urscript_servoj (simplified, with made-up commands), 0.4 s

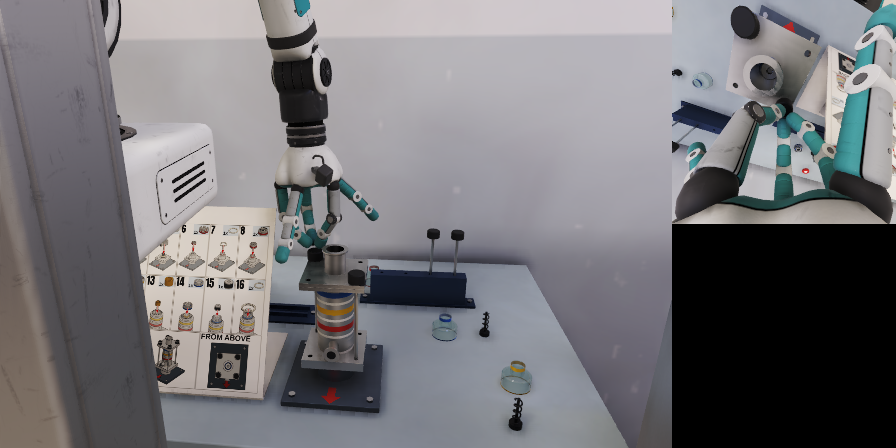R joints 22 30 128 -10 24 -71, 416 -166 228, -6 -6 -100, 53 85 -8, 6, tips 0 -11 147, 108 -35 133, 7 8 146, -7 10 147, -113 -37 129. Torso joints 937. Base. Camera -326 -287 520, 94 11 -34, 11 -99 -1
servoj([0.3926, 0.5243, 2.2318, -0.1783, 0.4198, -1.2410])
rq_move(245)
set_thumb([0.000, -0.011, 0.147])
set_index([0.108, -0.035, 0.133])
set_middle([0.007, 0.008, 0.146])
set_ring([-0.007, 0.010, 0.147])
set_little([-0.113, -0.037, 0.129])
set_torso([0.937])
set_base([0.000, 0.000, 0.0000])

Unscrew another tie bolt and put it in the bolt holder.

servoj([0.3931, 0.5255, 2.2312, -0.1733, 0.4201, -0.3929])
rq_move(247)
set_index([0.113, -0.036, 0.129])
set_middle([0.006, 0.008, 0.146])
set_ring([-0.006, 0.009, 0.147])
set_little([-0.113, -0.036, 0.129])
